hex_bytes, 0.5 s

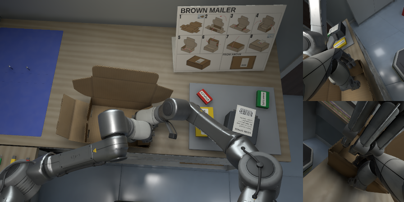R -24 1002 233, 0 100 -1, -100 0 3, 23, tips 15 29 133, 25 69 132, 7 66 132, -11 75 130. L -57 904 165, -26 97 0, -96 -25 -13, 50, tips 13 -18 134, 25 -84 135, 6 -84 135, -11 -85 131. Base. Camera 1882, 0 94 33, 100 0 0

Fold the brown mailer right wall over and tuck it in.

8027FB7FF800800800ED08008008008008008008008008008008008007AB9D08867FD7F2838857800800800800800800800800800800800800800800800
